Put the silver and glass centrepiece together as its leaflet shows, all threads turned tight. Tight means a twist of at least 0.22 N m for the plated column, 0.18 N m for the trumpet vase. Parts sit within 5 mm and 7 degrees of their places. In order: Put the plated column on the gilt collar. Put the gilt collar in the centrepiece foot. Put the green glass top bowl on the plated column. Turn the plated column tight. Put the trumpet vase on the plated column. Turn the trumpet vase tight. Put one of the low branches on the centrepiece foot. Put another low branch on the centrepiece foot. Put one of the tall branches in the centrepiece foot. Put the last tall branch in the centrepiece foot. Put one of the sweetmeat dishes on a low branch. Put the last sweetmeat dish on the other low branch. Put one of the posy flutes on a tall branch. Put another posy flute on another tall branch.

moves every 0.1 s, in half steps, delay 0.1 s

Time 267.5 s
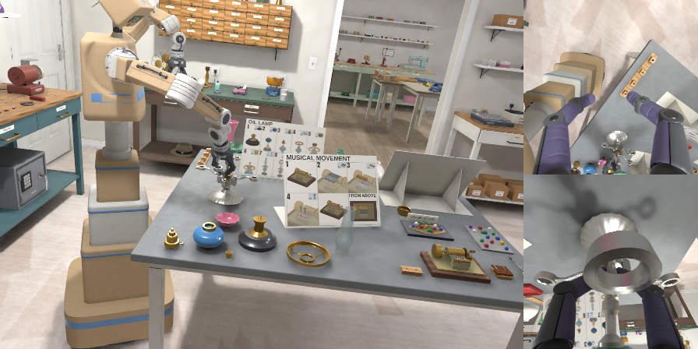C521 R476653651510589544404496528007t500488645i500512646e441558582 L401590778500600501585500553045t500531646i500470647e357506808

R501500512501500502500
R502502514
R502504514501498502500
R499506511
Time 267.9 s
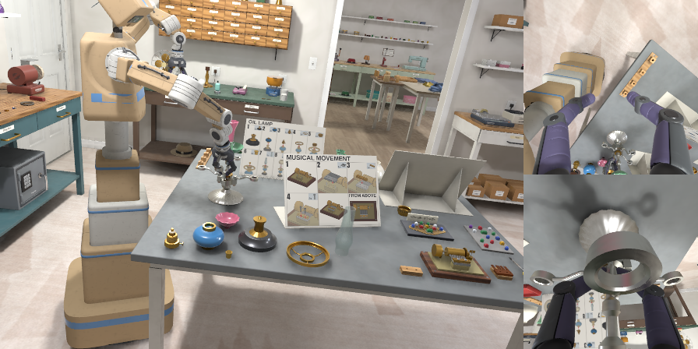C521 R476653653508589545404495528007t500488645i500512646e442559584 L401590778500600501585500553045t500531646i500470647e357506808

R497506505
R496506501498500501500
R498506501
R499508502496500501500
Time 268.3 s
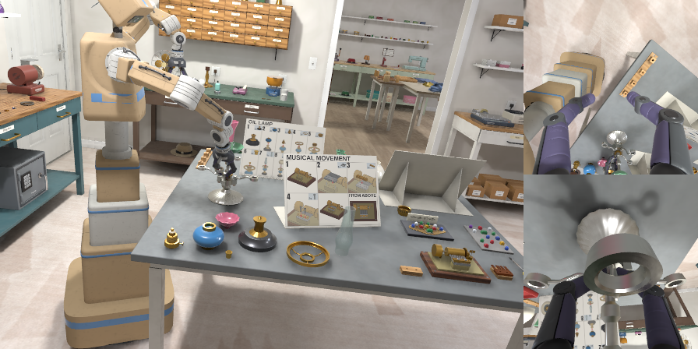C521 R476655654507589544404494527007t500488645i500512646e443560586 L401590778500600501585500553045t500531646i500470647e357506808

R499512502494500500500
R499512502494500500500
R499512502494502502500
R498510501
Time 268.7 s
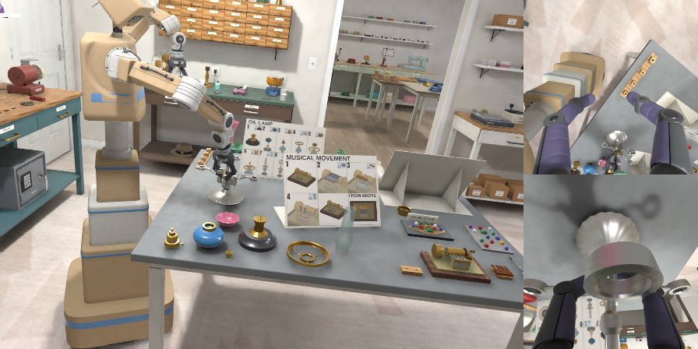C521 R477658654507591541404495527007t500488645i500512646e444561589 L401590778500600501585500553045t500531646i500470647e357506808

R498504501498500501500
hold
hold
Rt500520489i500472485
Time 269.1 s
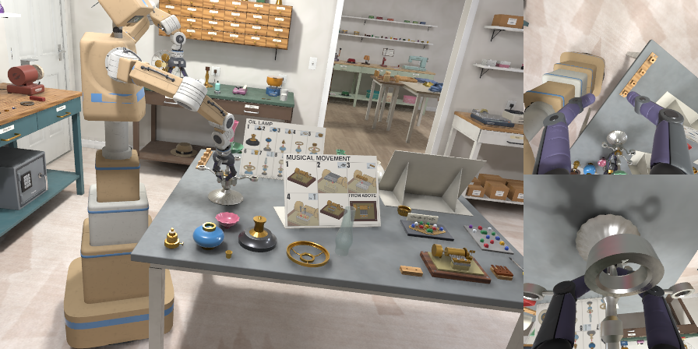C521 R477660654506591540404495528007t500488645i500512646e445562590 L401590778500600501585500553045t500531646i500470647e357506808

R498498501500502500500t500507497i500490496
Rt500499500i500501500
R498496501t500497500i500503500
R497490497t500495500i500504500
R495480491500498500500t500482501i500517500
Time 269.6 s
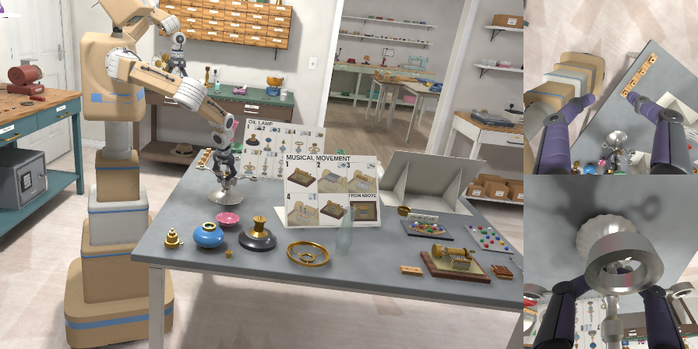C521 R477660654507591540404494529012t500486645i500515646e445562590 L401590778500600501585500553045t500531646i500470647e357506808

R493468483t500471501i500528500
R494458479t500465501i500535500
R492448473t500464500i500537500
R492442471500502500500t500471500i500530500
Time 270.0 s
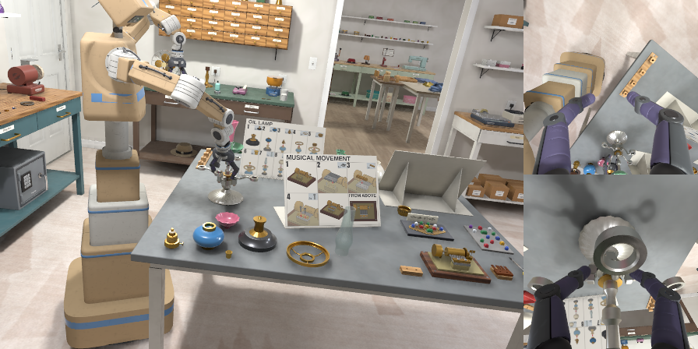C521 R476654651507591540404495528067t500457647i500541647e443559586 L401590778500600501585500553045t500531646i500470647e357506808

R494446464497510505500i500521499
R495454456495522510500t500493500i500511499
R501466448492540515500t500495499
R506474442489554518500t500497499e492482488
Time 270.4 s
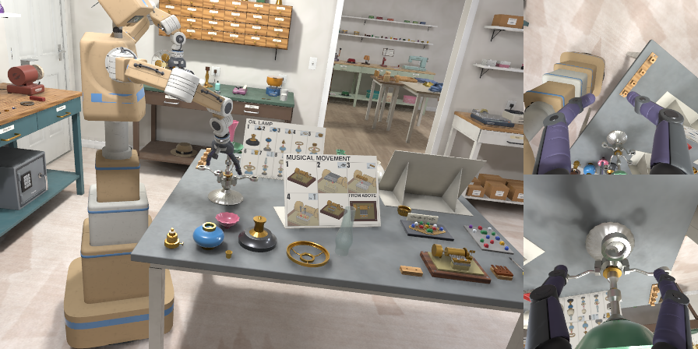C521 R475644643507592538407492536126t500428647i500573647e439553579 L401590778500600500585500553045t500531646i500470647e357506808

R509478439487562518500e496482493
R511480438487564518500e499484496
R512484440488564516500e499486498
R513488444487564514500e503492503
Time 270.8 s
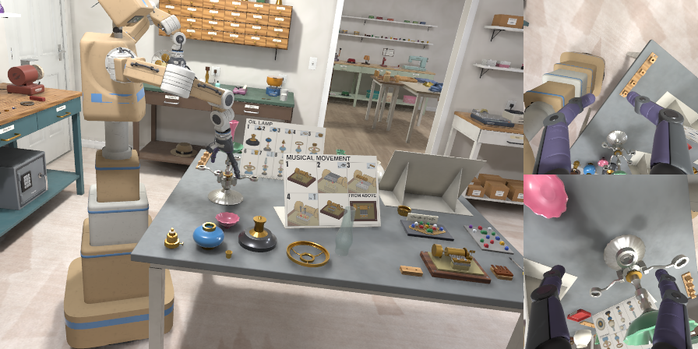C521 R478639630509596527431486572126t500425646i500574647e437549576 L401590778500600501585500553045t500531646i500470647e357506808

R511492447487566512500t500501500
R509498452488564508500
R508504456487566506500
R505510459489566505500
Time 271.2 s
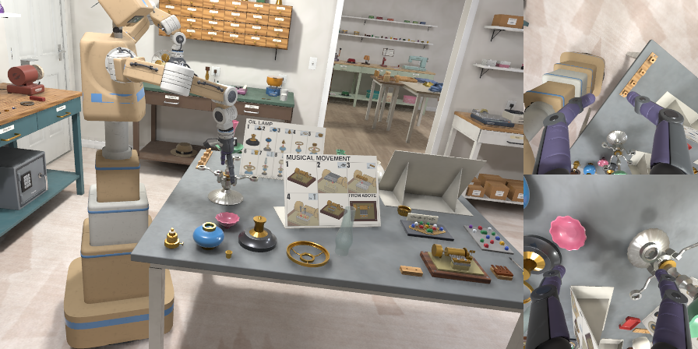C521 R481638619510598514473489596126t500426646i500574647e436549575 L401590778500600501585500553045t500531646i500470647e357506808

R502518464488564501500
R501526466487566500500
R500532471489566497500
R496538472490568495500e516516520
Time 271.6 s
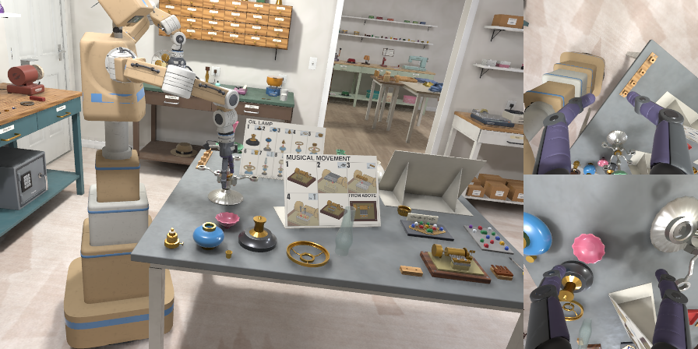C521 R482643610512599501520497598126t500426646i500574647e438551577 L401590778500600501585500553045t500531646i500470647e357506808

R495546474490568493500
R498550478491564492500
R499558475491566490500
R501560475490562488500
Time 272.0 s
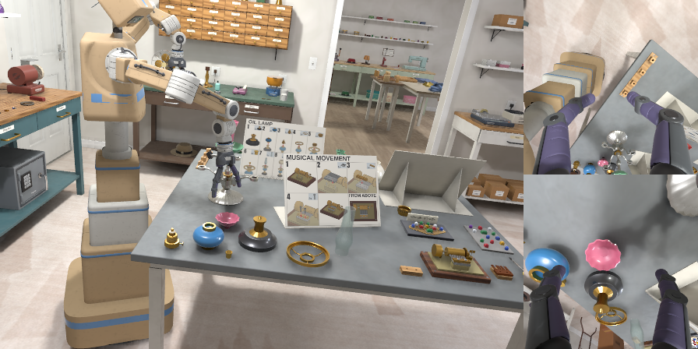C521 R482652604513598488563501577126t500426646i500574647e441555581 L401590778500600501585500553045t500531646i500470647e357507808

R501554481493542490500
R500544485496522493500
R501530489499510496500
R501518496
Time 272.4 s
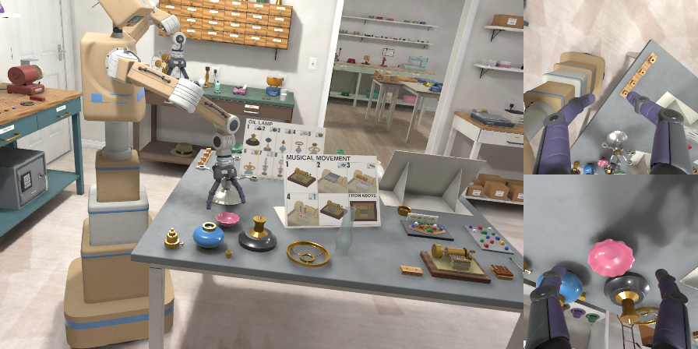C521 R483665599513597478585500553126t500426646i500574647e442563586 L401590778500600501585500553045t500531646i500470647e357507808

R499508498
hold
hold
hold
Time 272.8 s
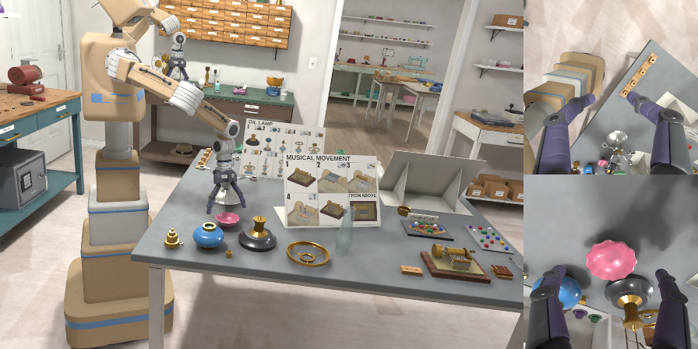C521 R484668599513597478586500551126t500426646i500574647e443565586 L401590778500600501585500553045t500531646i500470647e357507808

R499516498t500506500i500495500
R503534495
R505538494t500505500i500496500
R505530494t500503500i500496499
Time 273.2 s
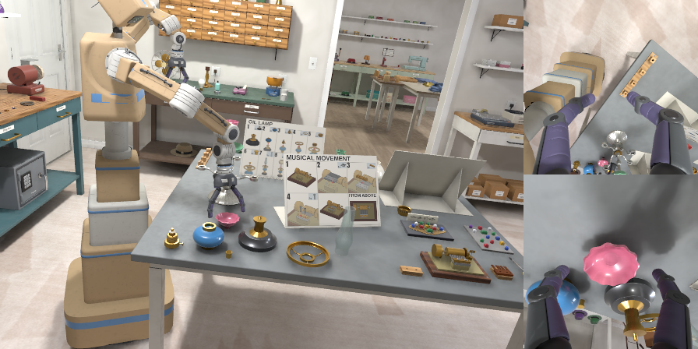C521 R484672598513597479586500551121t500432646i500569647e443567588 L401590778500600501585500553045t500531646i500470647e357507808

R501524496t500503500i500496500
R499518496t500499500i500499500
R499508498t500507502i500488503
Rt500501500i500499500
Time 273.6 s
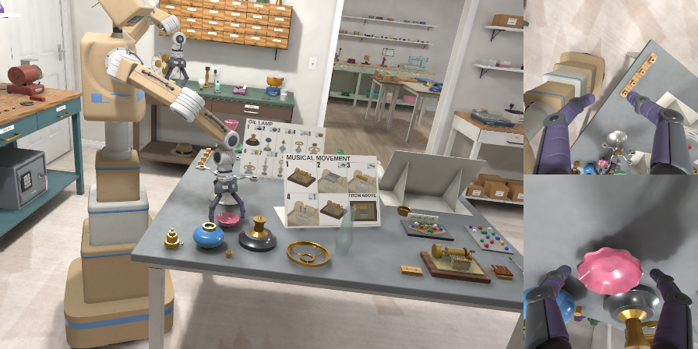C521 R485678597513597479586500551116t500434646i500566647e443571590 L401590778500600501585500553045t500531646i500470647e357507808

Rt500506501i500489501
Rt500497499i500504499
Rt500502499i500499498
Rt500509499i500493498
R498496501498500501500t500512499i500491499
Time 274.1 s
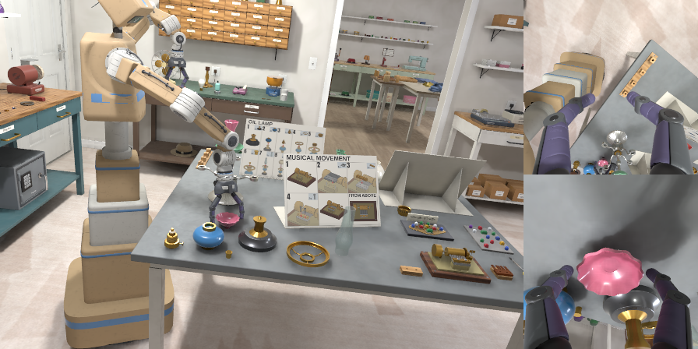C521 R485678597514597479586499551104t500439646i500559647e443571591 L401590778500600501585500553045t500531646i500470647e357507808

Rt500510500i500488500
Rt500507500i500494500
Ri500495500
Rt500500501i500499500
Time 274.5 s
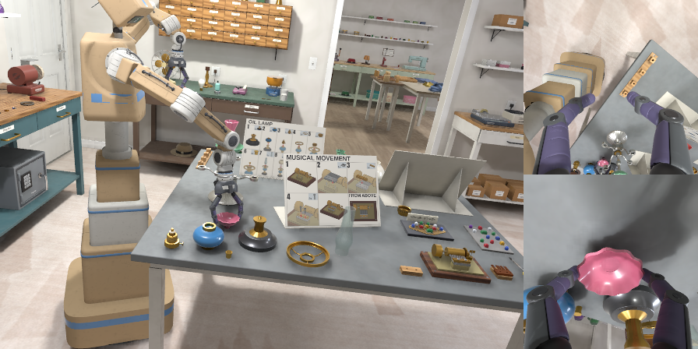C521 R485678597513597478586500551081t500451646i500548647e443571591 L401590778500600501585500553045t500531646i500470647e357507808

Rt500496500i500493500
Rt500501501i500489500
hold
Rt500510500i500489500
R498488499i500490499
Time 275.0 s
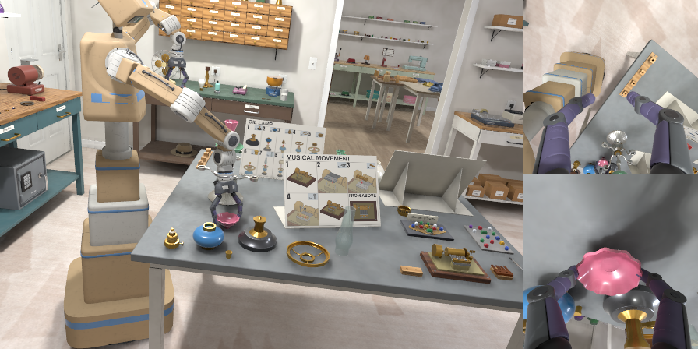C521 R485678597513597478586500551079t500448647i500544647e443571591 L401590778500600501585500553045t500531646i500470647e357507808

R498478499i500489499
R498472501t500507500e503480495
R499474502i500488499e504482499
R498482501
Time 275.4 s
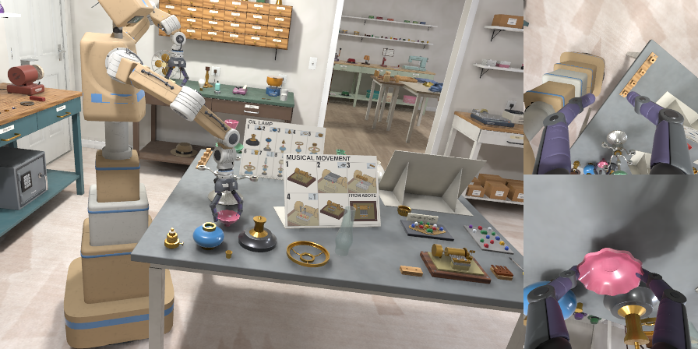C521 R485675597513597478586500552077t500450646i500544647e443569590 L401590778500600501585500553045t500531646i500470647e357507808

hold
hold
hold
R497478505501490502500
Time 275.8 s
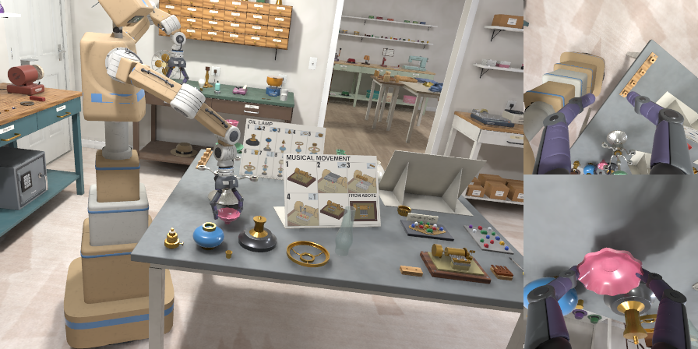C521 R485673597513597478586500551077t500450646i500544647e443568589 L401590778500600501585500553045t500531646i500470647e357506808

R496462509502478506500
R499454517501460510500
R498456523501444516500
R503454530501434518500
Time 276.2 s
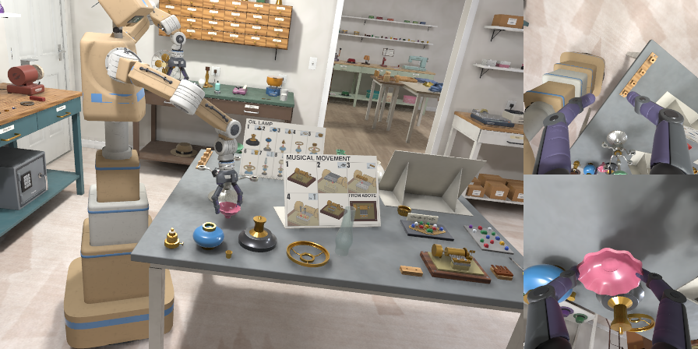C521 R485666599512597481573504568077t500450646i500544647e443564587 L401590778500600501585500553045t500531646i500470647e357506808

R502456529503434518500
R503456526504434515500e512466511
R503456526504432515500
R503456526504432513500
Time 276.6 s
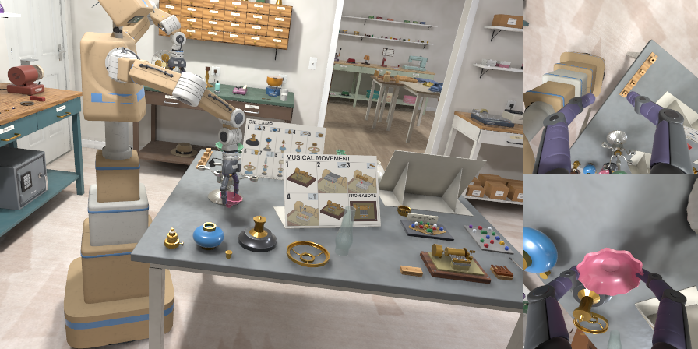C521 R486658605508599488532509594077t500450646i500544647e445557588 L401590778500600501585500553045t500531646i500470647e357506808

R505456524506432513500
R507456523507432510500
R506456521507432510500
R505456524507432508500
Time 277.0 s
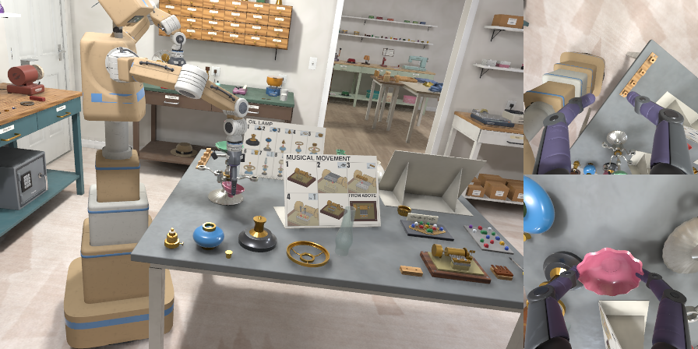C521 R487649610504600495483505598077t500450646i500544647e446551589 L401590778500600501585500553045t500531646i500470647e357506808

R507454523509432508500
R506456521508434506500
R506456521510432505500
R506458521511430503500
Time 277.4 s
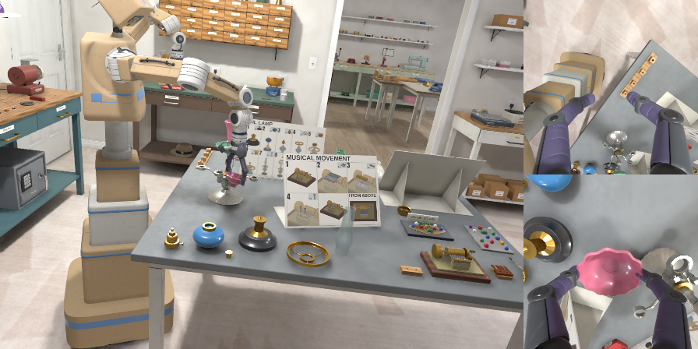C521 R489641615499600502438498578077t500450646i500544647e446546591 L401590778500600501585500553045t500531646i500470647e357506808

R508458519511432503500
R506458519511432501500e508490519
R506458519513432500500
R506460519515432500500
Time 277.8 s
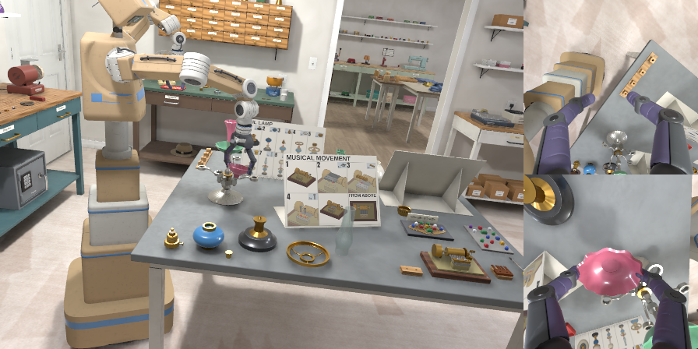C521 R491633619495599509408492539077t500450646i500544647e447542594 L401590778500600501585500553045t500531646i500470647e357506808

R506460519514432498500
R504460520515432496500
R503462518515434496500
R503464518515436496500e508492527
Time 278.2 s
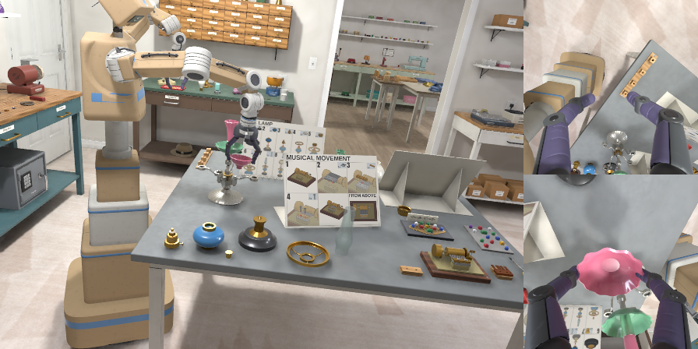C521 R492625623490598516401492490077t500450646i500544647e448538598 L401590778500600501585500553045t500531646i500470647e357506808

R503466516517436493500
R500472513515448494500
R501478510511462495500
R497488505506480498500
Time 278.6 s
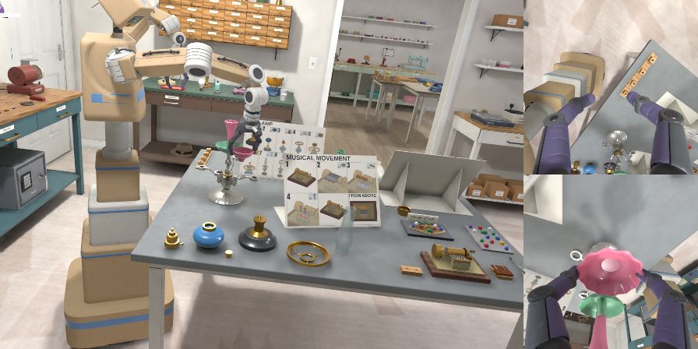C521 R493619627486597522413499450077t500450646i500544647e449535602 L401590778500600501585500553045t500531646i500470647e357507808

hold
hold
R496498501499500498500
hold
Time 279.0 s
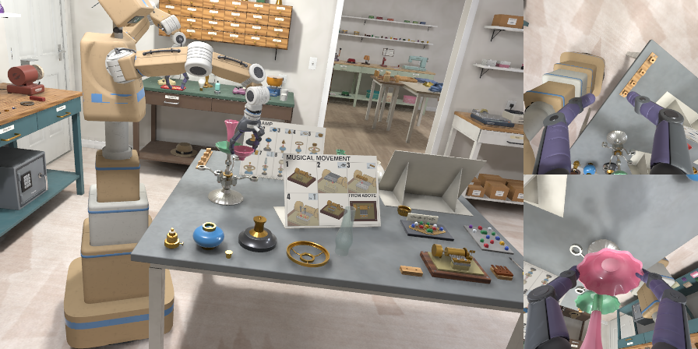C521 R494618627486596522416500445077t500450646i500544647e449534603 L401590778500600501585500553045t500531646i500470647e357507808

B502499505
R496496499 B507496519
B515492536
B520490549
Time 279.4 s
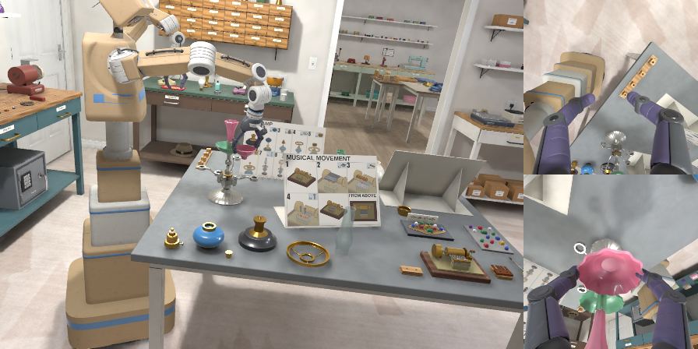C521 R497618632486596522418501442077t500450646i500544647e452534605 L399590779500600501583500556045t500531646i500470647e355507808

B521490553
B517492543
R491492498500500500500 B511495527
hold
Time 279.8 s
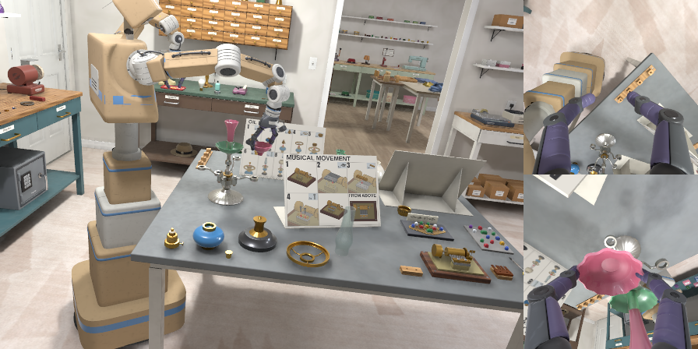C521 R513619651482596519427500432077t500450646i500544647e471534618 L396590784499600500575500566045t500531646i500470647e348507807

R491494498
hold
hold
hold
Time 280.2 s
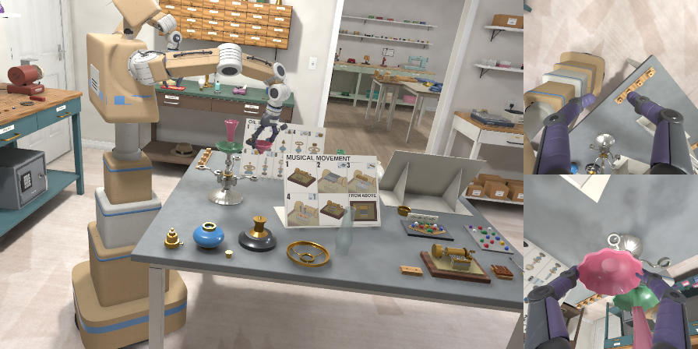C521 R513618652482596519427500431077t500450646i500544647e474534620 L394590784500600501574500567045t500531646i500470647e346507806

R498524501
R496550501e509544510
R496572499e510562514
R492574502e507558510
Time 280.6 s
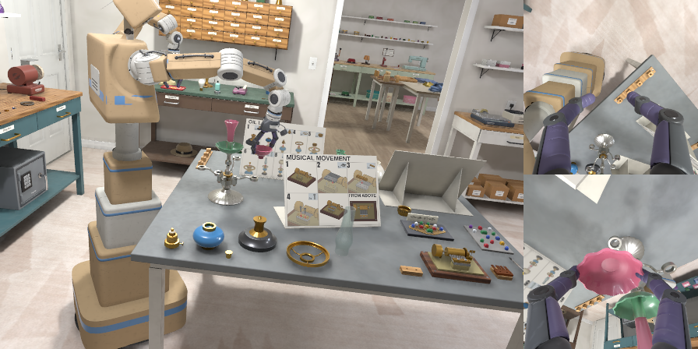C521 R513625652482596519427500431077t500450646i500544647e474538621 L395590785500600500574500567045t500531646i500470647e346507806

R485556504e504542499
R477530507
R474512505
R480508504
